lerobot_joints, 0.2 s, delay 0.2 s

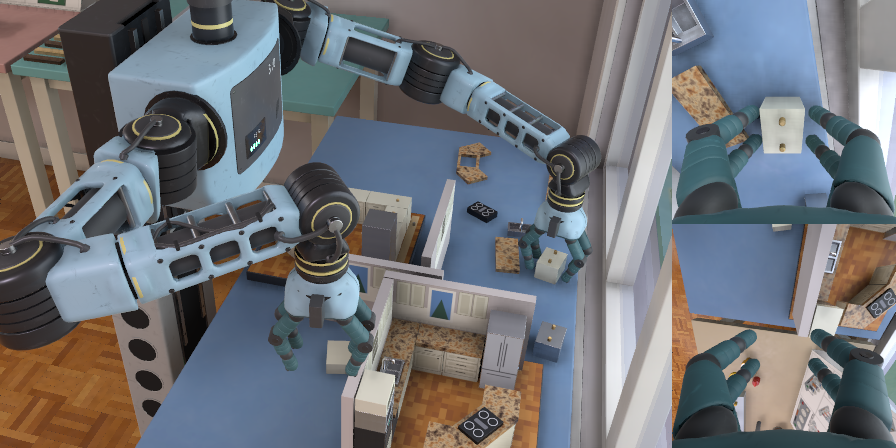R joints 84 96 -72 133 99 -98 28, 327 -351 227, 0 0 -100, 99 16 0, 56, tips 19 -36 131, 19 36 131, -19 36 131, -19 -36 131. L joints 72 18 -84 48 -103 79 14, 599 164 26, 0 0 -100, 96 -28 0, 50, tips 19 33 131, 19 -33 131, -19 -33 131, -19 33 130. Torso joints 704. Base. Camera 527 -973 894, -23 78 -59, 96 28 0
{"right_j1.pos": 84.1, "right_j2.pos": 96.2, "right_j3.pos": -72.3, "right_j4.pos": 133.0, "right_j5.pos": 98.6, "right_j6.pos": -98.0, "right_j7.pos": 28.1, "right_grip.pos": 50, "right_thumb_x.pos": 18.6, "right_thumb_y.pos": -36.1, "right_thumb_z.pos": 130.9, "right_index_x.pos": 18.6, "right_index_y.pos": 35.7, "right_index_z.pos": 131.2, "right_middle_x.pos": -18.6, "right_middle_y.pos": 36.3, "right_middle_z.pos": 130.9, "right_ring_x.pos": -18.6, "right_ring_y.pos": -36.4, "right_ring_z.pos": 130.9, "left_j1.pos": 72.2, "left_j2.pos": 17.7, "left_j3.pos": -84.2, "left_j4.pos": 47.9, "left_j5.pos": -103.1, "left_j6.pos": 78.8, "left_j7.pos": 14.4, "left_grip.pos": 45, "left_thumb_x.pos": 18.7, "left_thumb_y.pos": 33.2, "left_thumb_z.pos": 130.6, "left_index_x.pos": 18.6, "left_index_y.pos": -33.2, "left_index_z.pos": 130.9, "left_middle_x.pos": -18.6, "left_middle_y.pos": -33.2, "left_middle_z.pos": 130.9, "left_ring_x.pos": -18.6, "left_ring_y.pos": 33.4, "left_ring_z.pos": 130.5, "t1.pos": 703.7, "forward.pos": 0.0, "left.pos": 0.0, "turn_left.pos": 0.0}

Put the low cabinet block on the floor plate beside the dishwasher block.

{"right_j1.pos": 84.1, "right_j2.pos": 96.2, "right_j3.pos": -72.3, "right_j4.pos": 133.0, "right_j5.pos": 98.6, "right_j6.pos": -98.0, "right_j7.pos": 28.1, "right_grip.pos": 50, "right_thumb_x.pos": 18.6, "right_thumb_y.pos": -36.4, "right_thumb_z.pos": 131.1, "right_index_x.pos": 18.6, "right_index_y.pos": 36.0, "right_index_z.pos": 131.2, "right_middle_x.pos": -18.6, "right_middle_y.pos": 36.2, "right_middle_z.pos": 130.9, "right_ring_x.pos": -18.6, "right_ring_y.pos": -36.9, "right_ring_z.pos": 130.8, "left_j1.pos": 72.2, "left_j2.pos": 17.7, "left_j3.pos": -84.2, "left_j4.pos": 47.9, "left_j5.pos": -103.1, "left_j6.pos": 78.8, "left_j7.pos": 14.5, "left_grip.pos": 19, "left_thumb_x.pos": 18.7, "left_thumb_y.pos": 24.3, "left_thumb_z.pos": 130.7, "left_index_x.pos": 18.6, "left_index_y.pos": -22.2, "left_index_z.pos": 131.0, "left_middle_x.pos": -18.6, "left_middle_y.pos": -22.2, "left_middle_z.pos": 131.0, "left_ring_x.pos": -18.6, "left_ring_y.pos": 21.7, "left_ring_z.pos": 130.5, "t1.pos": 703.7, "forward.pos": 0.0, "left.pos": 0.0, "turn_left.pos": 0.0}
